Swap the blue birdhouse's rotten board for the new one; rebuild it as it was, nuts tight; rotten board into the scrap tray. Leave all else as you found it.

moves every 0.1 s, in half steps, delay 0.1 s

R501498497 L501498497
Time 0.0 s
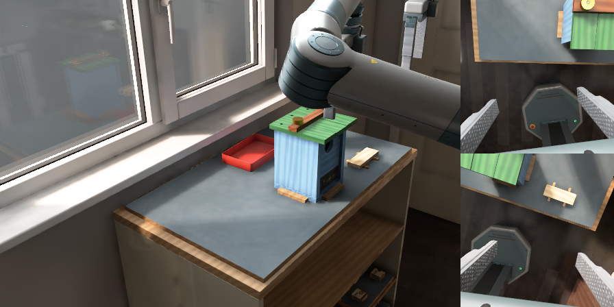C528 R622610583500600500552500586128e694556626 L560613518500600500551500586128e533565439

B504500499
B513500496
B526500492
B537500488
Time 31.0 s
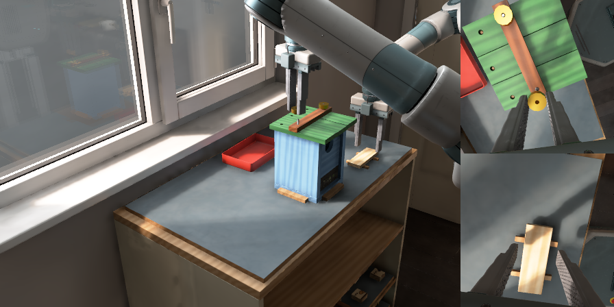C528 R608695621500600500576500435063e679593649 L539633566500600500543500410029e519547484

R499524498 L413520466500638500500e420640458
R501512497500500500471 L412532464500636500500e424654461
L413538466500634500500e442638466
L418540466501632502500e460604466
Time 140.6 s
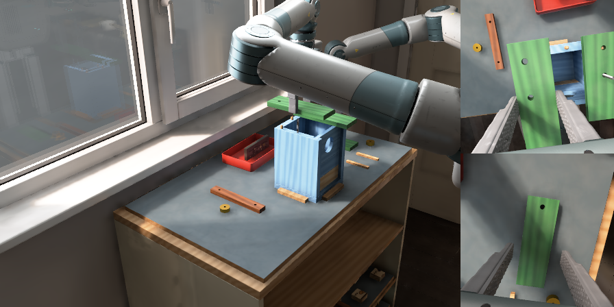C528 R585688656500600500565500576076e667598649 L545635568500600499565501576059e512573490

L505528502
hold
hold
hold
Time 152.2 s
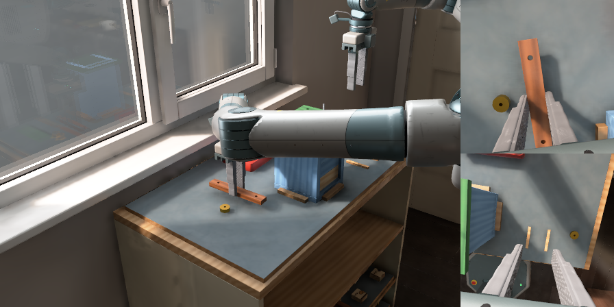C528 R599641626499600499565501576047e681579647 L498690562499600500555500583027e504607478

R589590591 L501334497499442498500
R577608579 L501330497499438498500
R567624566 L503330496499438498500
R550638549 L513332500500438500500
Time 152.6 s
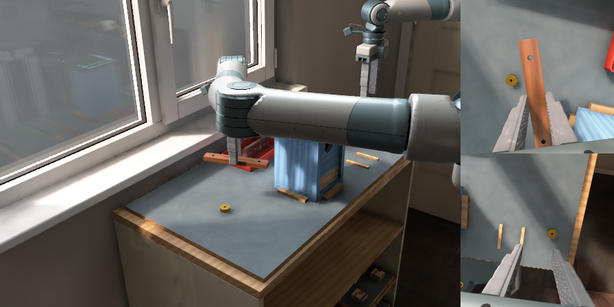C528 R612658640500600499565501576047e697589646 L498663562500600500525500597027e503592477

R539644537 L529336506500438500500
R526638523e504538498 L556346516500438500500
R517624512 L583364525500438500500
R509594505 L612394536500438500500
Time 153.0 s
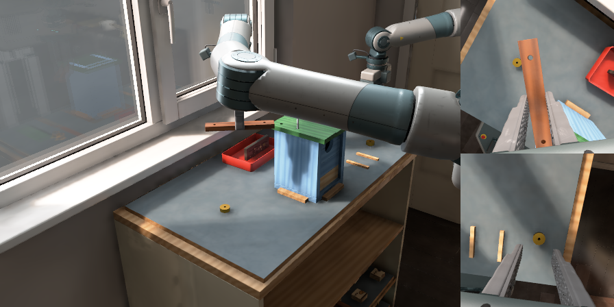C528 R617681645500600499565500576047e700596646 L505638565500600500490500599027e506578479

R503564501 L633426543500438500500
R502534499 L647462548500438500500
L655488551501438497500e543470573
L657506552501436497500
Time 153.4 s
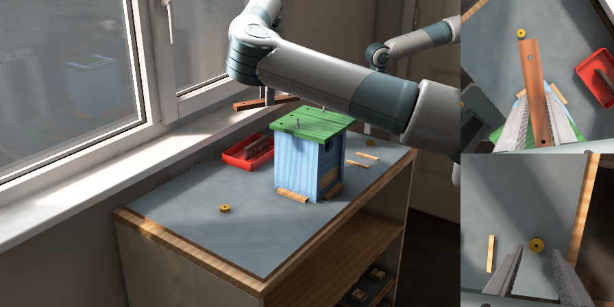C528 R617689646500600500565500576047e699598646 L527629573499600500457500590027e512570489

L655516551501438497500
L635530542502442499500
L607540534502450499500
L566544518502466499500
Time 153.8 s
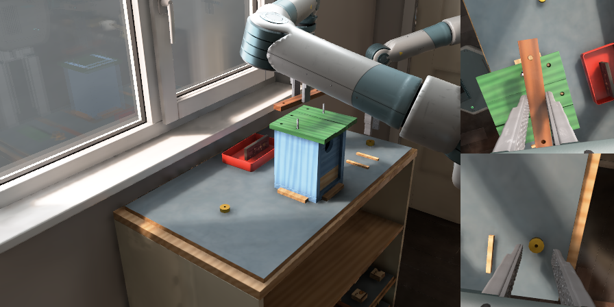C528 R617689646500600500565500576047e699598646 L550633581499600500430500571027e519568501

R498496496 L532540507
L511526499
L504514498
hold
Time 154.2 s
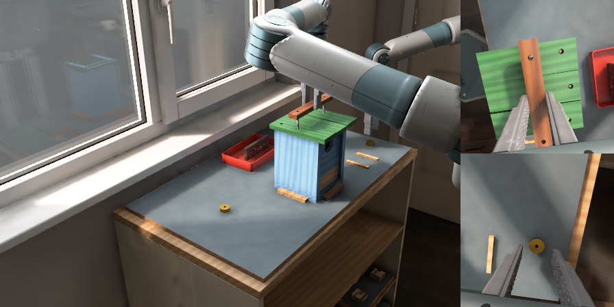C528 R617689646500600500565500576047e699598646 L554638582500600500425500566027e520570503

hold
hold
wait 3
R500498496 L499498494
hold
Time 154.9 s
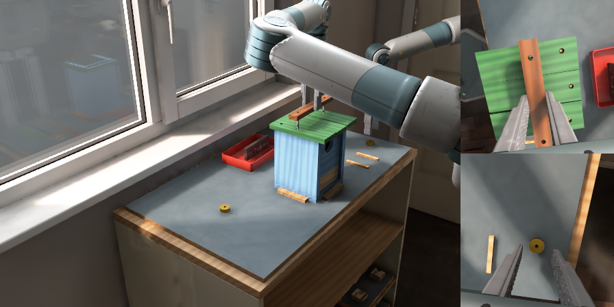C528 R617689646500600500565500576047e699598646 L554639582500600500425500566027e520571503

hold
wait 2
L500498496500498500500
hold
L500502496
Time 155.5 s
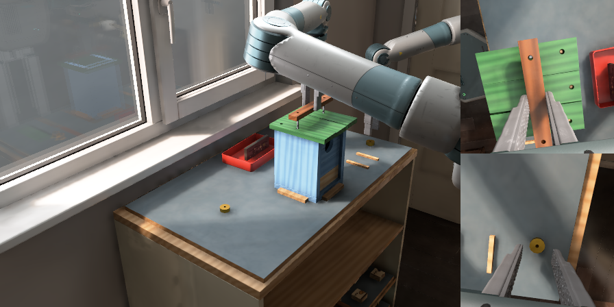C528 R617689646500600500565500576047e699598646 L554639582500600500424500565027e520571503

L500506496500498500500
L500510496
L500512496
L500514496
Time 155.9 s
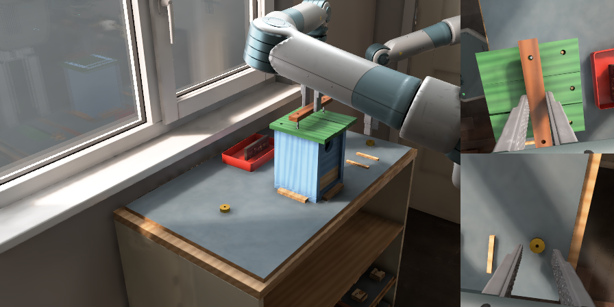C528 R617689645500600500565500576047e699598646 L554640581500600500424500565027e520571503

L501514497
L501514497
L501514497
L501514497
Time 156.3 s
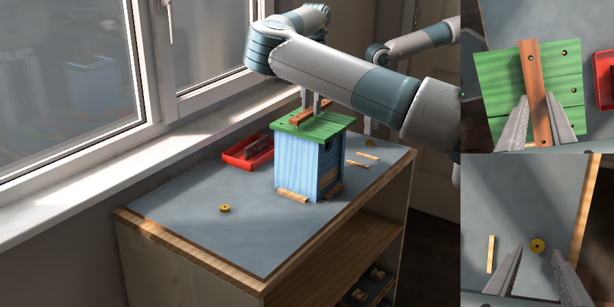C528 R617689645500600500565500576047e699598646 L554643581500600500424500565027e519573503

L501514497
L501514497
L501512497
L500512496
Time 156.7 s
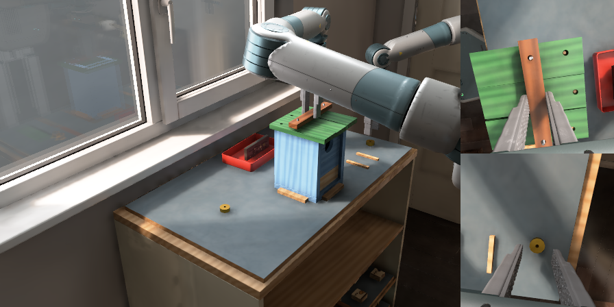C528 R617689645500600500565500576047e699598646 L554645581500600500424500565027e519574503

L500512496
L500510496
hold
hold
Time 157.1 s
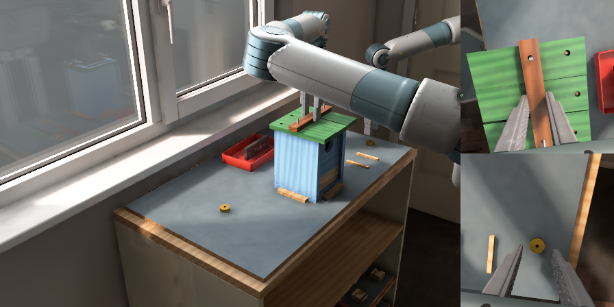C528 R617689645500600500565500576047e699598646 L554647581500600500424500565027e519575503

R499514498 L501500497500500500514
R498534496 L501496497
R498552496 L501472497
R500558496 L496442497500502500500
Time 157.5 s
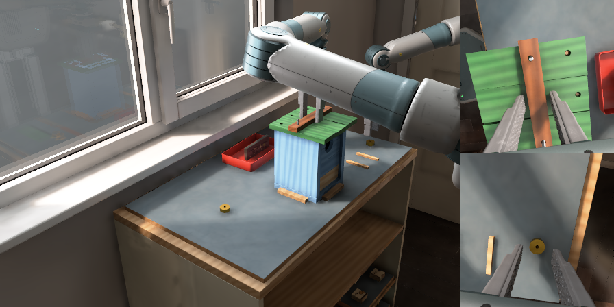C528 R617691646500600500565500576047e699599646 L554648581500600500424500565041e519576503

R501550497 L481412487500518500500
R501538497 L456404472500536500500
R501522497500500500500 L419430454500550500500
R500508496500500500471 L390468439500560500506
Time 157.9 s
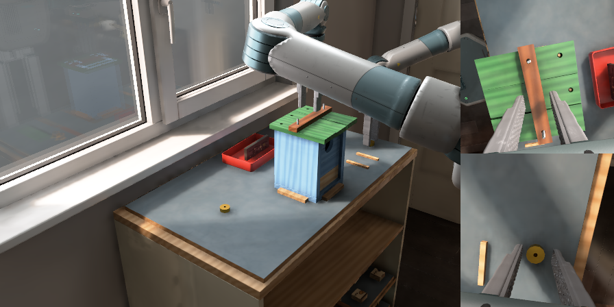C528 R617701645500600500565500576047e696602647 L550635579500600500432500573041e517569498

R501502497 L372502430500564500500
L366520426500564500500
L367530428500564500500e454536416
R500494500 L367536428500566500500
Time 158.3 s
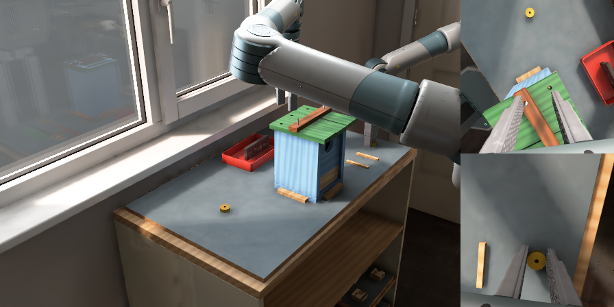C528 R617702645500600500565500576028e696602647 L529635569500600500461500592047e509574484

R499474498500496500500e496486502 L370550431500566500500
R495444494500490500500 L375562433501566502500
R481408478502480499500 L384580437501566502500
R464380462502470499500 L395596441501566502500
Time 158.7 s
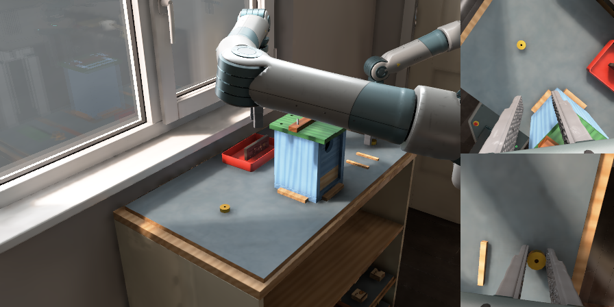C528 R616697645500600499563501578028e697600647 L508643559501600500496500600047e503582472

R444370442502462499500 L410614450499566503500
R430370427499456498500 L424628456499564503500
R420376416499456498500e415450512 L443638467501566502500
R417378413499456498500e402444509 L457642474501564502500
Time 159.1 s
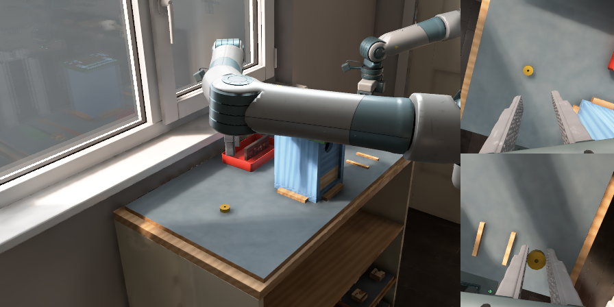C528 R607677636500600500546500589028e689593648 L494661551500600500532500595047e500594465

R414378412500456500500e393442504 L474634483501560502500
R416378411500454500500e391440498 L485618487501550502500
R416378411498454501500e387436491 L493588494501534502500
R416378411498456501500e384434484 L498560496
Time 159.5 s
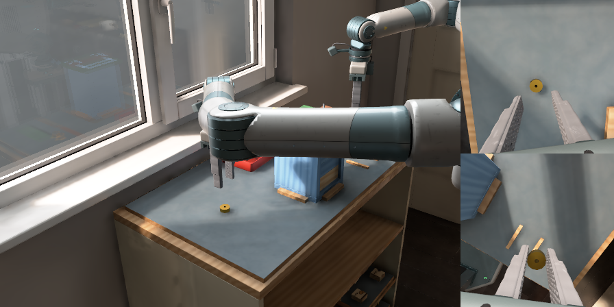C528 R593658623500600500522499598028e672583648 L489683549500600500560500580047e500604464

R414378412500456500500e383430478 L501534497500508500500
R414378412500456500500e382430470 L501514497
R414378412500456500500e383430462
R417382413500456500500e386434456
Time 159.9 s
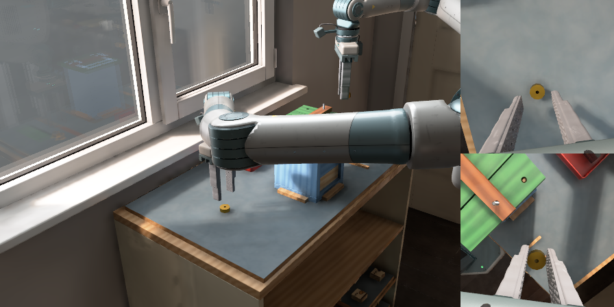C528 R579638609500600500497500600028e654572644 L489689548500600500565500576047e501607465

R423402417500458500500e395446457
R433430428498462501500e410458459
R455468451498474501500e439482474
R476500472
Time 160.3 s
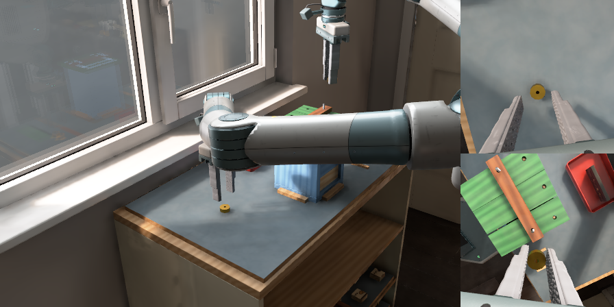C528 R567623596501600500474500597028e639564638 L489689548500600500565500576047e501607465

R492512488
hold
hold
hold
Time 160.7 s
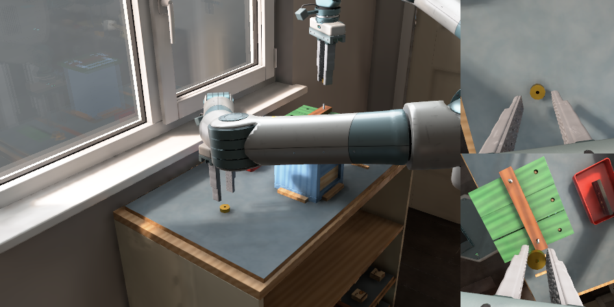C528 R565625594500600500471501596028e638564637 L489689548500600500565500576047e501607465

hold
hold
hold
R503500501 L503498501
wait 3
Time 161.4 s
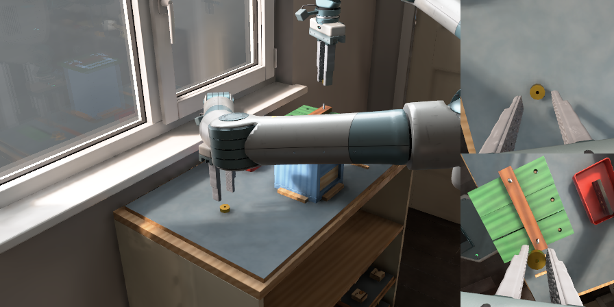C528 R565625595500600500471501596028e638565638 L489689549500600500565500576047e501607465

hold
R496498497
R489498496
R489498496
hold
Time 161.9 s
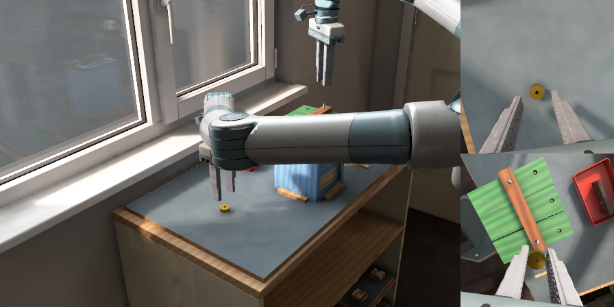C528 R563625594500600500471501596028e637565637 L489689549500600500565500576047e501607465

hold
hold
hold
R501526497501490502500
R500556496503480501500
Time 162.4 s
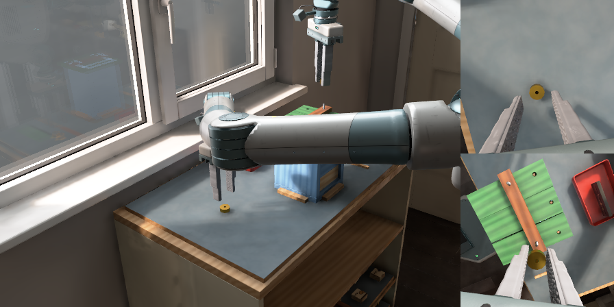C528 R563626594500600500470500595028e636565637 L489689549500600500565500576047e501607465

R503576496
R503574496500488500500
R502558499
R504542498
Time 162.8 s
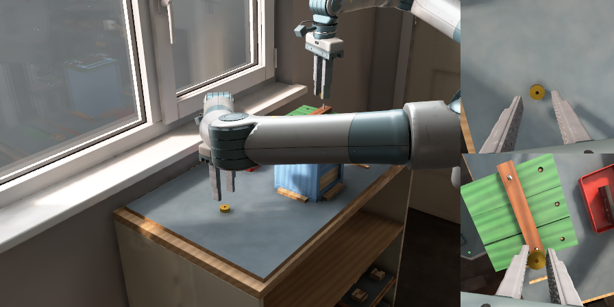C528 R563638594500600500462500593028e635572639 L489689549500600500565500576047e501607465

R503524496
hold
R501502497
hold
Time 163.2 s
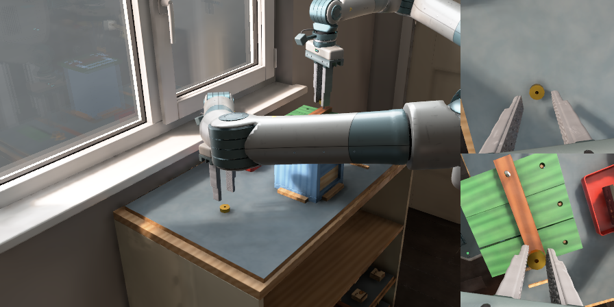C528 R563641594500600500462500593028e635574639 L489689549500600500565500576047e501607465

hold
R502498499
R502500499
R502504499e497500499
R502508499
R502508499
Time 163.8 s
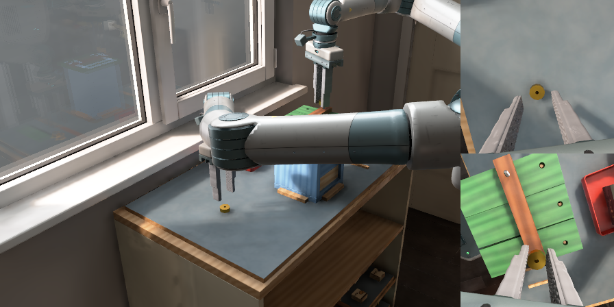C528 R563642594500600500462500593028e635574639 L489689549500600500565500576047e501607465

R501506497
hold
R501500497500500500510
hold
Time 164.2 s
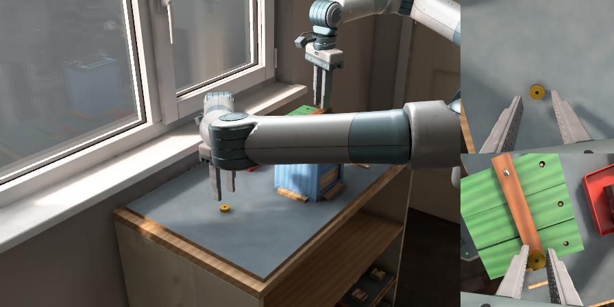C528 R563643594500600500462500593038e635574639 L489689549500600500565500576047e501607465

hold
hold
R504498500
R509498500
R512498503
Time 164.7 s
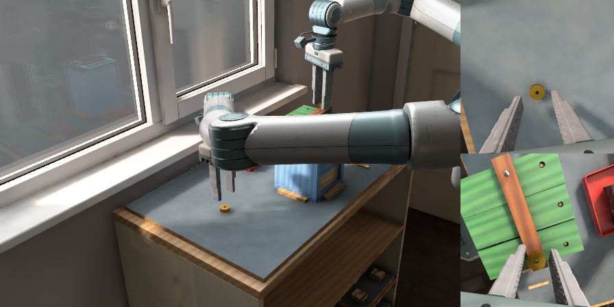C528 R563643594500600500462500593038e635574639 L489689549500600500565500576047e501607465

R512498503
R512498501
hold
hold
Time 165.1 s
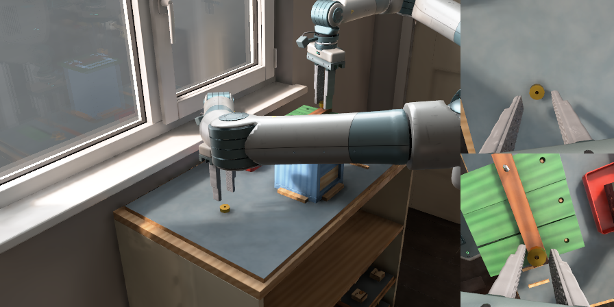C528 R565643595500600500462500593038e637575640 L489689549500600500565500576047e501607465

R502498499
hold
hold
R502500499500548500480
R502500499500594500500e498488496
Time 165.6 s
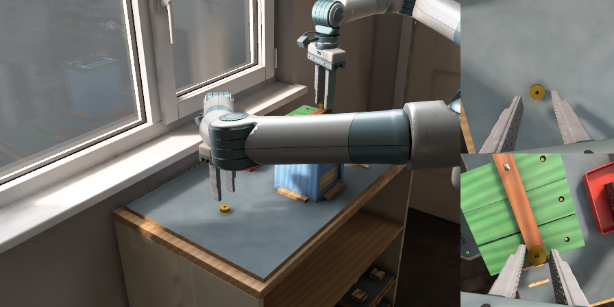C528 R565643595500600500466500594036e637575640 L489689549500600500565500576047e501607465

R502498499500632500500
R502498499500646500500
R502500499500652500500e497478493
R502500499500654500500
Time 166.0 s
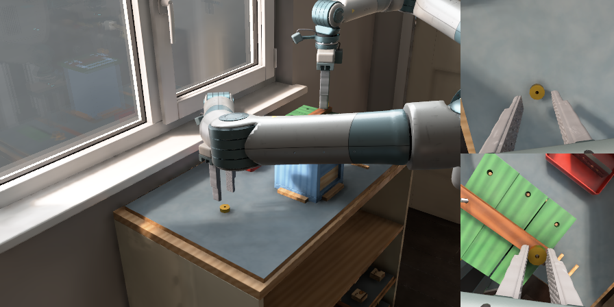C528 R565643595500600500541500591028e637572639 L489689549500600500565500576047e501607465

R502500499500654500500
R502500499500654500500e496478491
R502500499500654500500
R502500499500654500500
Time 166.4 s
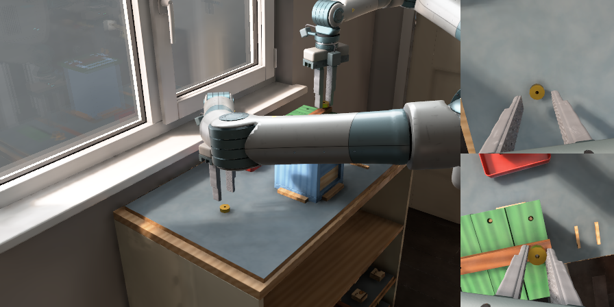C528 R565643595500600500596500529028e638567638 L489689549500600500565500576047e501607465

R502500499500654500500e496476491
R502500499500652500500
R502500499500652500500
R502500499500654500500e497474488
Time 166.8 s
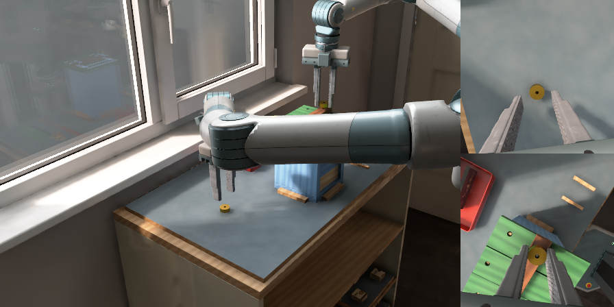C528 R565643595500600500585500447028e638563637 L489689549500600500565500576047e501607465

R502500499500654500500
R502500499500654500500
R502500499500654500500e496470486
R502500499500654500500
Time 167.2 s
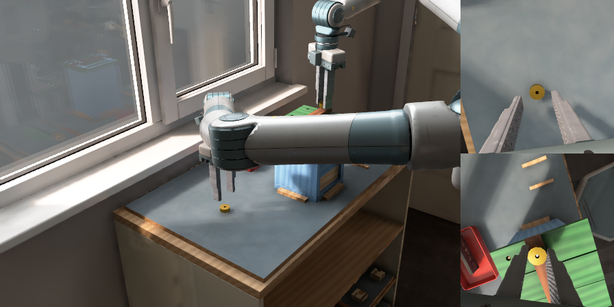C528 R565643595500600500516500401028e638559635 L489689549500600500565500576047e501607465

R502500499500654500500
R502500499500654500500e494468483
R502500499500654500500
R502500499500656500500
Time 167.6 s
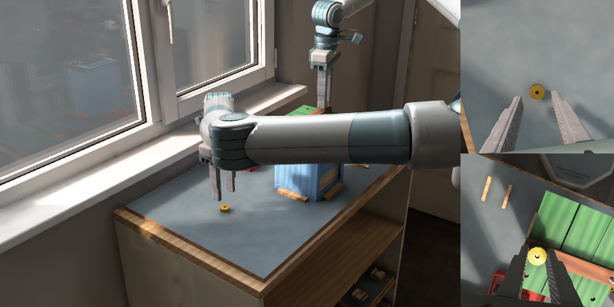C528 R565643595500600500436500424028e638553633 L489689549500600500565500576047e501607465

R501500497500658500500e494462478
R501500497500660500500
R502500499500644500500
R502500499500560500500
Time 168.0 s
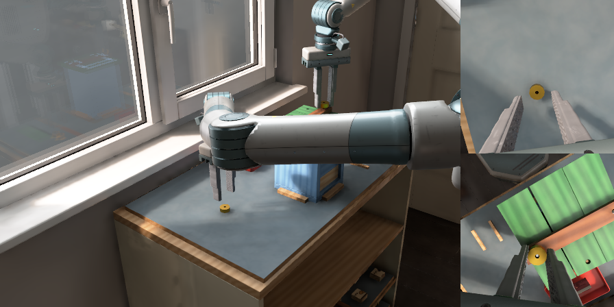C528 R565643595500600500400500500028e637546629 L489689549500600500565500576047e501607465

R502500499500464500510e495512504
R502500499500390500500
R502500499500356500500
R503498496500346500500e500542522
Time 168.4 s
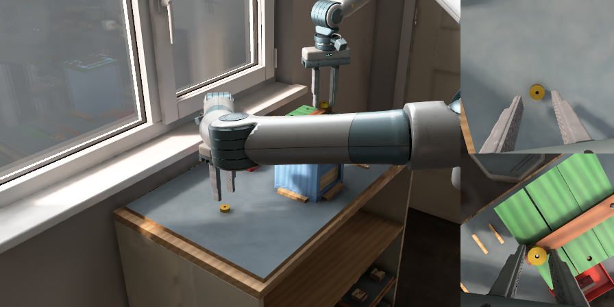C528 R565643595500600500406500466038e637549631 L489689549500600500565500576047e501607465

R501498497501344502500
R501498497500346500500
R502498499500346500500e497538517
R502498499500346500500
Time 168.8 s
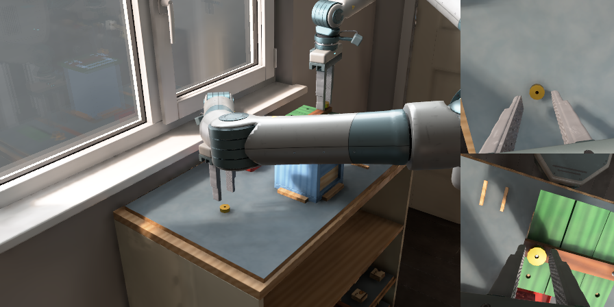C528 R565643595500600500465500406038e638556634 L489689549500600500565500576047e501607465

R502498499500346500500
R502498499500346500500e497534512
R502498499500348500500
R502498499500348500500
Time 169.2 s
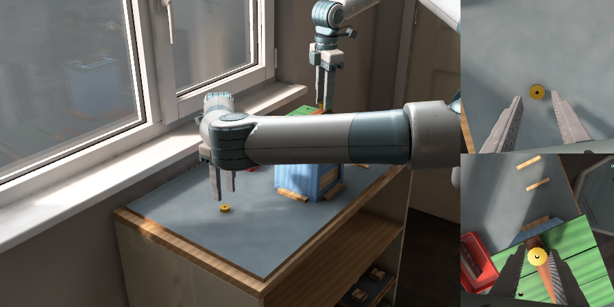C528 R565643595500600500548500412038e638561636 L489689549500600500565500576047e501607465

R501498497500348500500e494532510
R501498497500346500500
R501498497500346500500e494526507
R502500499500346500500
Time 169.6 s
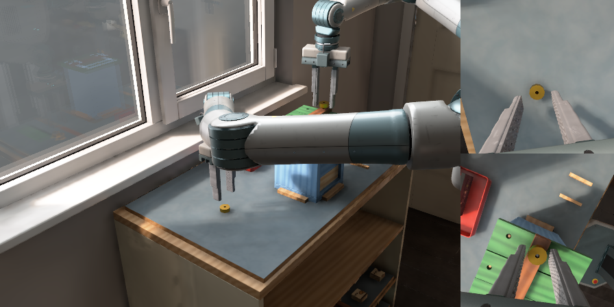C528 R565643595500600500598500478038e638565638 L489689549500600500565500576047e501607465

R502498499500346500500
R504500498500348500500e494526505
R502498499500348500500
R502498499502346499500
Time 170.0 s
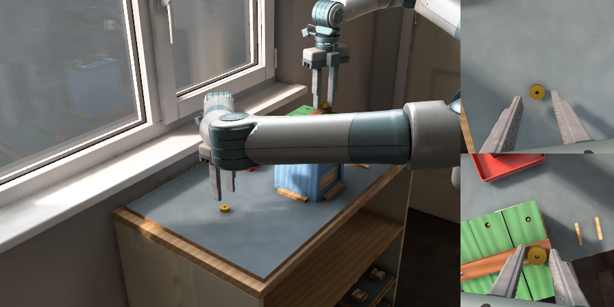C528 R565643595500600500581500559038e638569639 L489689549500600500565500576047e501607465

R502498499502346499500e493524503
R501498497500346500500
R501498497500346500500
R501498497500354500500
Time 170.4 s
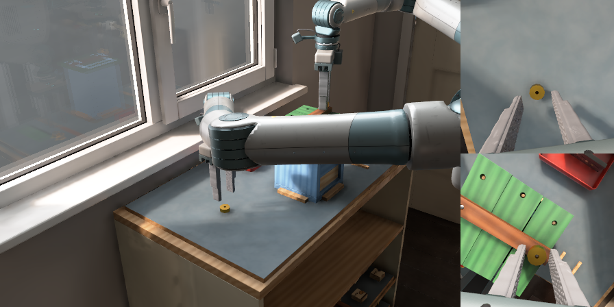C528 R565643595500600500508500600038e637573640 L489689549500600500565500576047e501607465

R504500498500394500500
hold
hold
hold
